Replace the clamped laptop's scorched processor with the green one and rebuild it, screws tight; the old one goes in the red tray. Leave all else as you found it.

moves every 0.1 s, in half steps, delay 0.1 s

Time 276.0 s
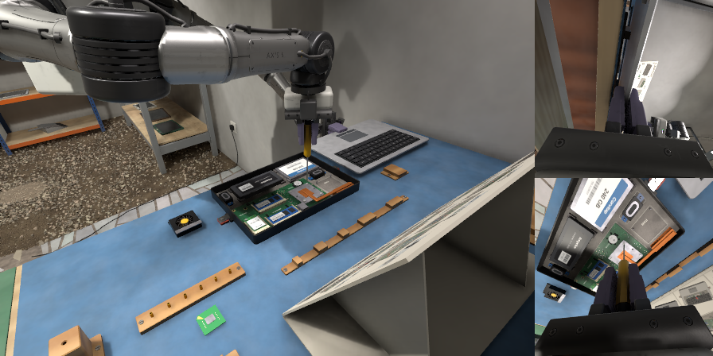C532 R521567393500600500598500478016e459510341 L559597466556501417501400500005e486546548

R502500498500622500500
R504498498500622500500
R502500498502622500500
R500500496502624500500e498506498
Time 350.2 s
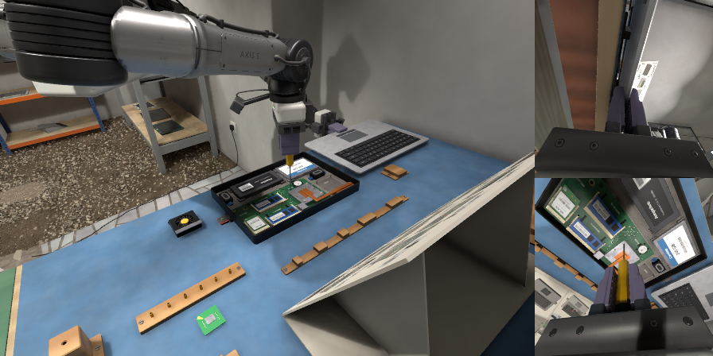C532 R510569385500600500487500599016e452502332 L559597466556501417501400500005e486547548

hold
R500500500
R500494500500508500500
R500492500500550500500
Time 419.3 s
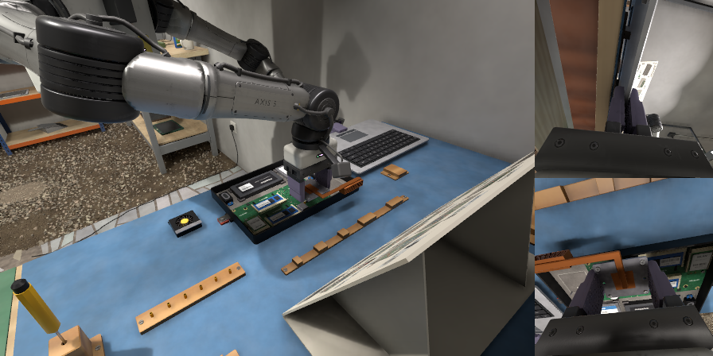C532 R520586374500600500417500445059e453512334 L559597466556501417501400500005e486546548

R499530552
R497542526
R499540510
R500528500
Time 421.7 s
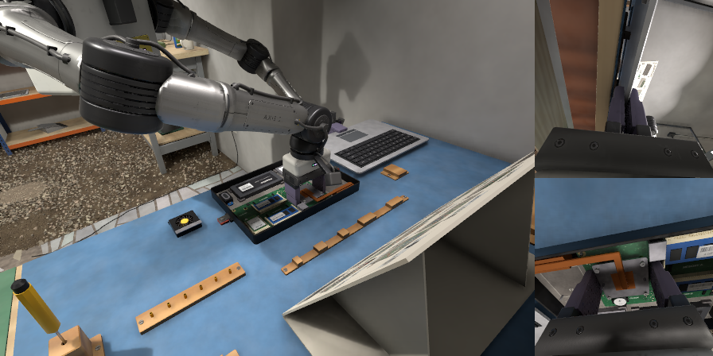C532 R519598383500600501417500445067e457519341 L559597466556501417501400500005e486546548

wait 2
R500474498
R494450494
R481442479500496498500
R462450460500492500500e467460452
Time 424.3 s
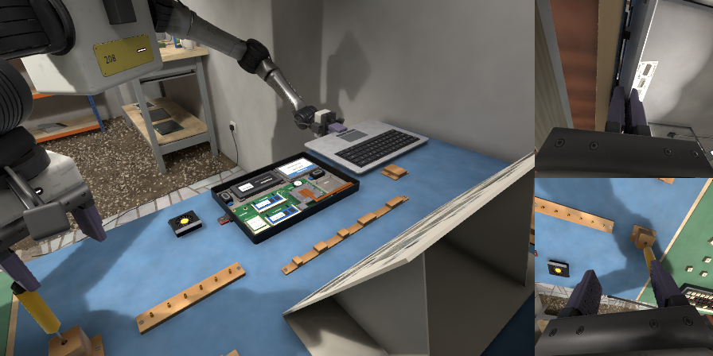C532 R438557304501600500453500412067e356503305 L559597466556501417501400500005e486546548

R474496473
hold
hold
hold
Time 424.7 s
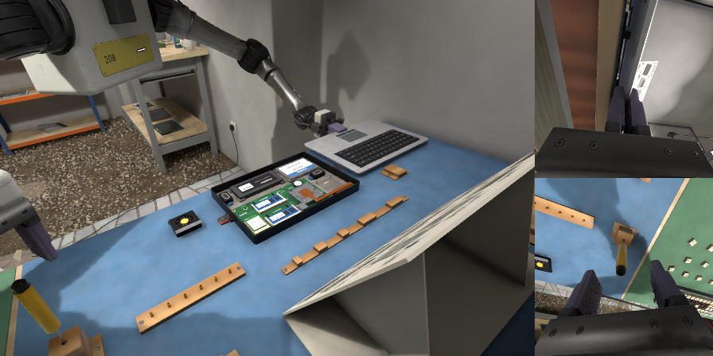C532 R431556297501600500456501410067e350505307 L559597466556500417501400500005e486546548

hold
R498516506494500500469
R499534510492500498500
R498550508494500498500
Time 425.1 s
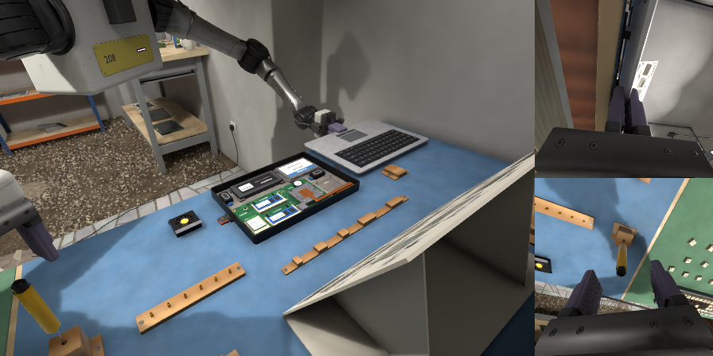C532 R431557297501600499456499410067e350505307 L559597466556501417501400500005e486546548

R500556500
R500554498
R500544498
R500526500
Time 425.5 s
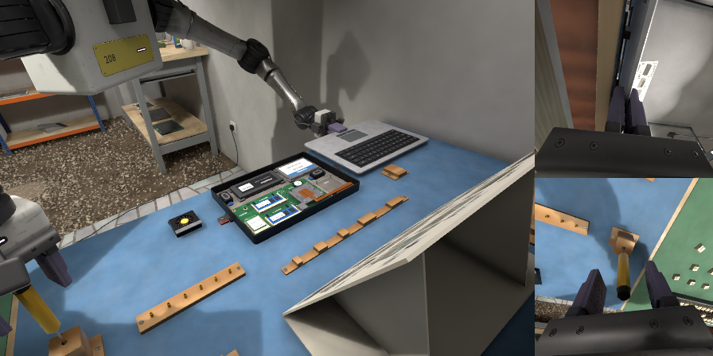C532 R431568298501600496456497410050e351504307 L559597466556501417501400500005e486546548

hold
hold
hold
R500500500500500500464
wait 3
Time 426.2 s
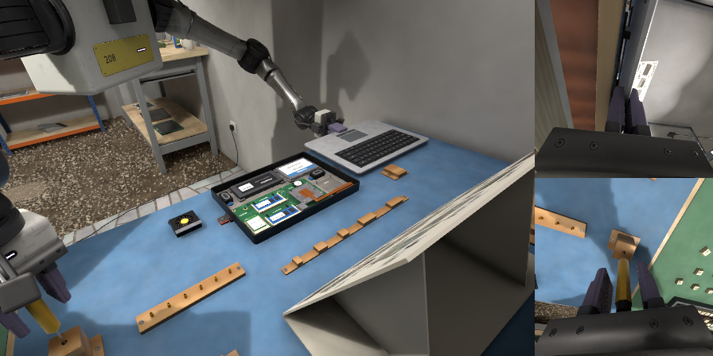C532 R431572298501600496456497410036e352504307 L559597466556501417501400500005e486546548

hold
hold
hold
hold
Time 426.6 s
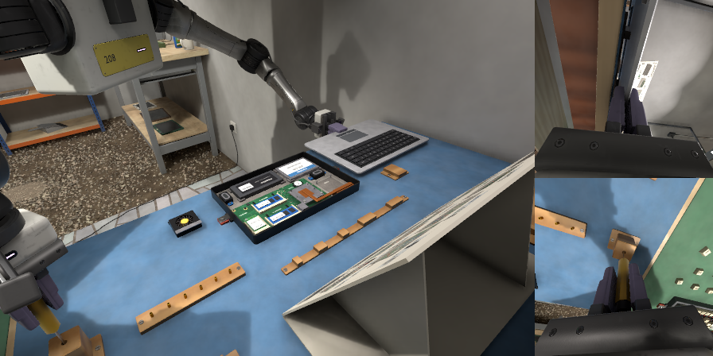C532 R431572298501600496456497410016e352504307 L559597466556501417501400500005e486546548

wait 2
R500474500
R500450502
R502436504
R509438510500496500500
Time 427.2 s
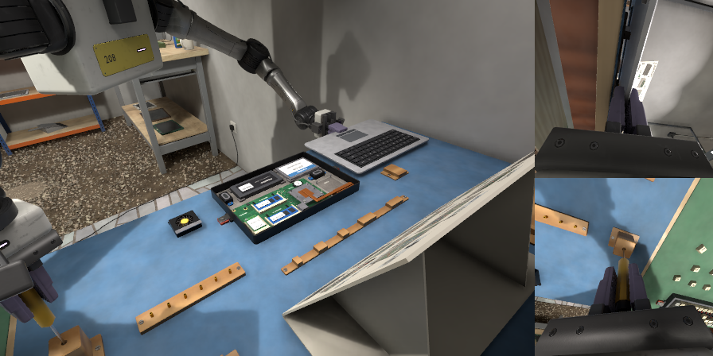C532 R431567298501600496456497410016e350504307 L559597466556501417501400500005e486546548

R525456525500472502500
R544476540500444504500
R565492556500420504500
R580500568500406504500
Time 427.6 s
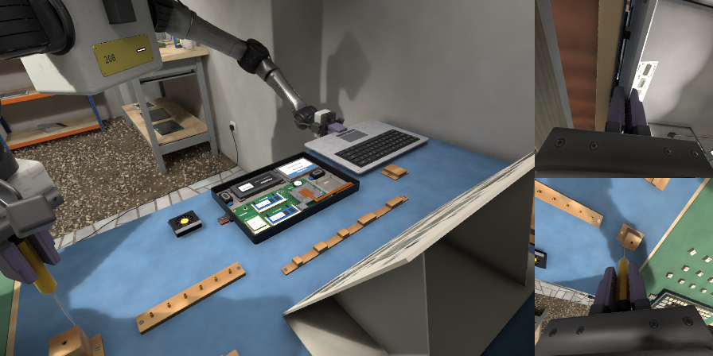C532 R436557303501600496475497403016e354503306 L559597466556501417501400500005e486546548

R586502575500398504500
R588502577500394502500
R588502577500394502500e610484490 Le502500500
R588502577500394502500e614480498
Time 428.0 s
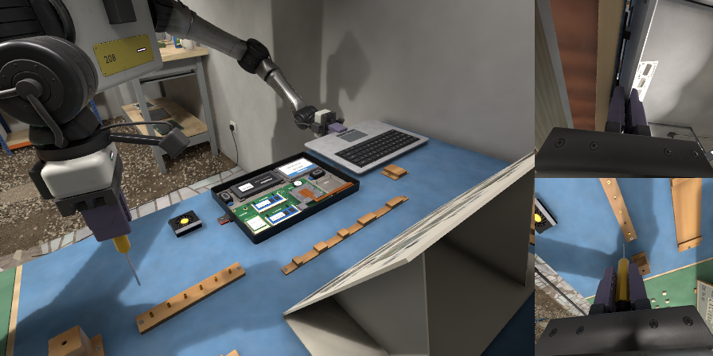C532 R453557318501600497545497411016e374501302 L559597466556501417501400500005e486546548

R590500577500394502500e618480505
R588502577500394504500e615484512
R588502577500394502500
R586502577502394502500
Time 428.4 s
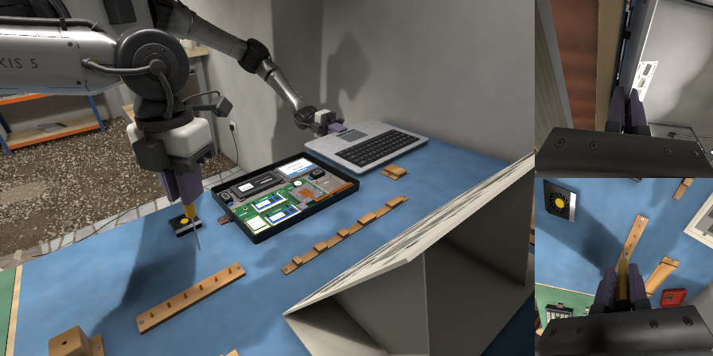C532 R472558335500600497595499468016e398497303 L559597466556501417501400500005e486546548

R587502579502394502500
R588502577500394500500e609496542
R588502577500394500500e607494550
R588502577502394500500e599496555
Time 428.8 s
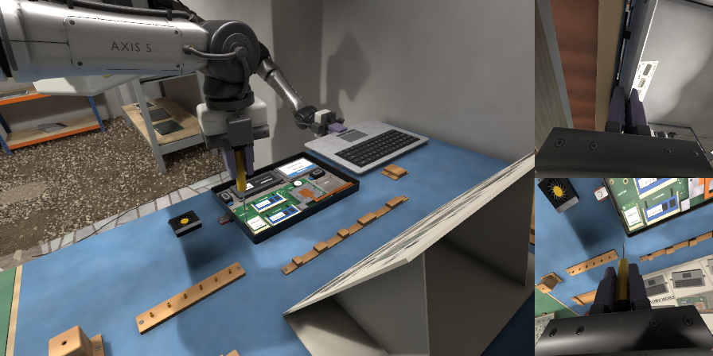C532 R490558351500600498590501544016e422496310 L559597466556501417501400500005e486546548

R588502577502394500500e593502559
R584502573500398500500e588506563
R574506564500410500500e578508562
R557516549500426500500e555512549
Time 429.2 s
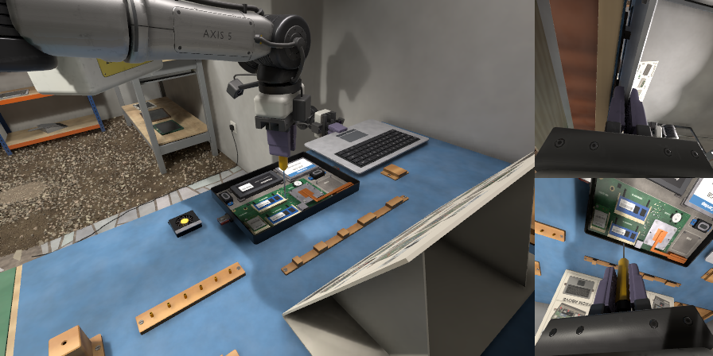C532 R508559368500600499534501594016e442496323 L559597466556501417501400499005e486546548

R534528528500456498500
R515542511500484500500
R504530502
hold
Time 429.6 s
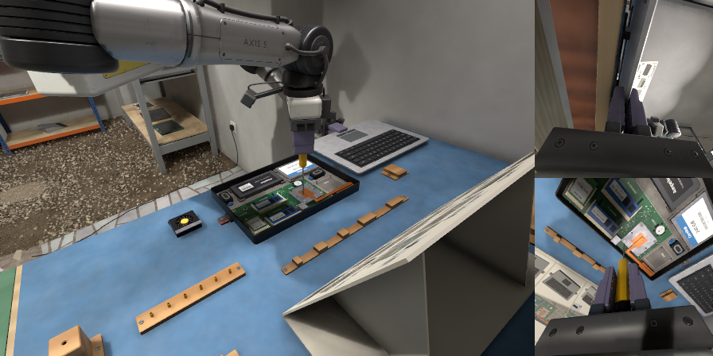C532 R517565375499600500500500600016e451501331 L559597466556501417501400500005e486546548

hold
hold
R500502500
R502506500
R502512500
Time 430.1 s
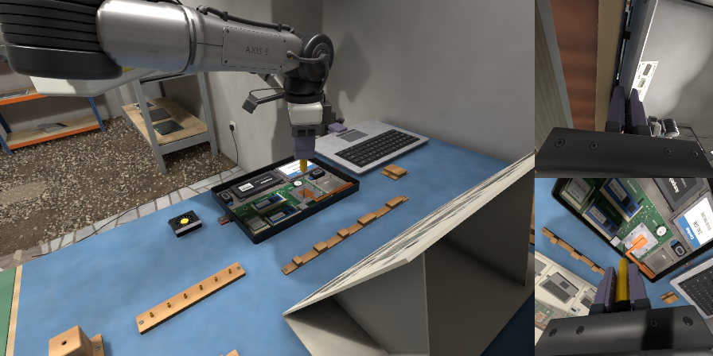C532 R517566375500600500500500600016e451501331 L559597466556501417501400500005e486546548

R500514500500508500500
R500510500500548498500
R500506502500594500500e502498502
R500506502500618500500
